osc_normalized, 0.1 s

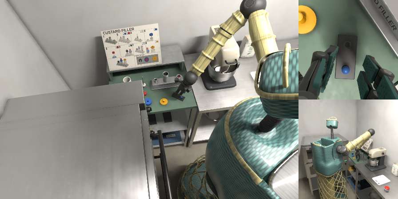R 612 -110 70, 29 6 -96, 19 -98 0, 45. Base. Camera 18 475 1213, 49 -26 -83, -57 -82 -8

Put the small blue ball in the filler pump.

[0.002, -0.005, -0.036, 0.000, 0.000, 0.000, 0.19, 0.000, 0.000, 0.000]
